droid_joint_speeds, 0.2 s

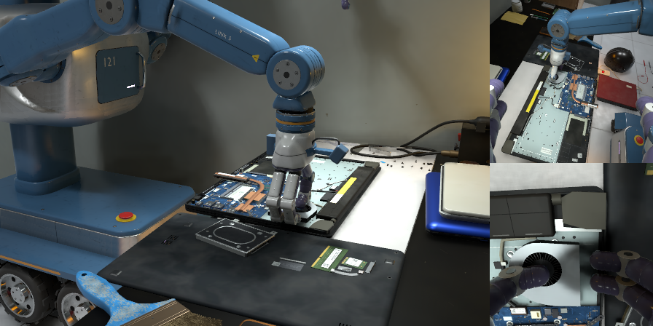R joints 114 3 46 0 -67 88, 695 -247 19, 0 3 -100, -2 -100 -3, 35, tips 0 -28 129, 12 24 131, -12 24 130. L joints 150 2 66 54 -82 5, 613 52 364, 9 -82 -57, -98 -18 11, 126, tips 0 75 145, 12 -74 147, -12 -74 147. Torso joints 188. Camera 936 -958 349, -40 86 -31, 91 42 -1

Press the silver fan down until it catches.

[0.04, 0.00, 0.03, 0.00, -0.01, 0.00, 0.69, 0.000, -0.007, 0.002, 0.000, 0.008, 0.000, 0.000, 0.009, 0.000, 0.01, 0.00, 0.00, 0.00, 0.00, 0.00, 0.00, 0.000, 0.000, 0.000, 0.000, 0.000, 0.000, 0.000, 0.000, 0.000, 0.000]
